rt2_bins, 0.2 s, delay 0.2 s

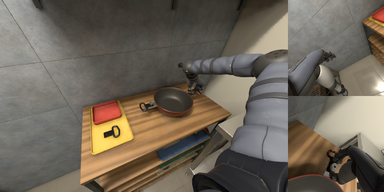R 497 -615 95, 0 0 -100, -13 -99 0, 31, tips 15 24 124, 24 70 125, 7 70 126, -10 40 66, -22 39 60. L 351 447 257, 0 0 -100, -100 0 0, 96, tips 15 12 123, 21 -106 124, 4 -106 125, -13 -107 122, -28 -104 102. Base. Head -27 39. Camera 126 -38 528, 69 -35 -63, -45 -89 0

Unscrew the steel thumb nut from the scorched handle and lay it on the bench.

0 128 129 128 129 127 100 203 128 130 128 128 123 128 128 126 128 128 128 128 128 128 128 128 128 128 128 128 128 0 128 128 128 128 128 128 128 128 128 128 128 128 128 128 128 128 128 128 128 128
